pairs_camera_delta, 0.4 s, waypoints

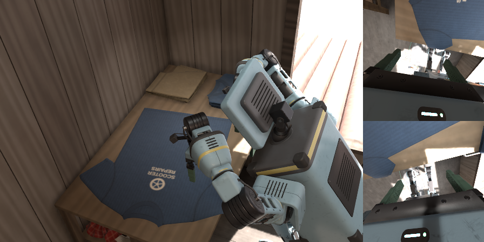R 264 -1 1727, 8 74 67, 44 -63 64, 110. L 65 165 1427, 8 74 67, 44 -63 64, 110. Base. Camera 1402, -8 -74 -67

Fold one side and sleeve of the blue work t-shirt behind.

R: position x=+28 y=-137 z=+75 rotation rx=+0.3 ry=+0.5 rz=+0.1 | L: position x=+0 y=+0 z=+0 | base forward=+0 left=+0 turn_left=+0.0
